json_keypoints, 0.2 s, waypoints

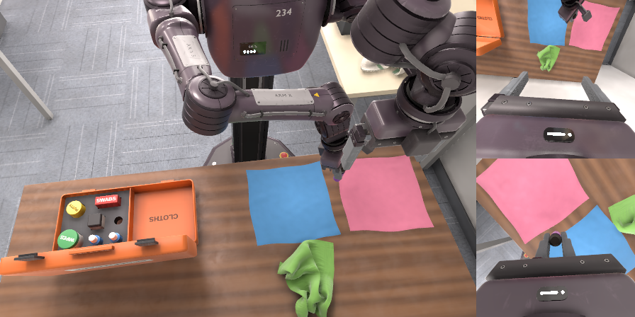R 368 195 111, 20 28 -94, 81 -58 0, 21. L 537 120 493, 0 0 -100, 0 100 0, 110. Base. Camera 770 -135 939, -50 5 -86, 12 99 -2
{"right": {"points": [343.9, 161.6, 223.6, 351.0, 207.2, 110.9, 384.7, 183.2, 110.9]}, "left": {"points": [536.8, 119.6, 612.6, 536.8, 184.5, 492.6, 536.7, 54.5, 492.6]}, "base": [0.0, 0.0, 0.000]}

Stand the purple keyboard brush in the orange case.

{"right": {"points": [343.7, 135.7, 234.9, 353.7, 180.1, 122.1, 384.4, 156.2, 122.1]}, "left": {"points": [537.0, 119.3, 612.5, 537.1, 184.3, 492.4, 537.0, 54.3, 492.5]}}
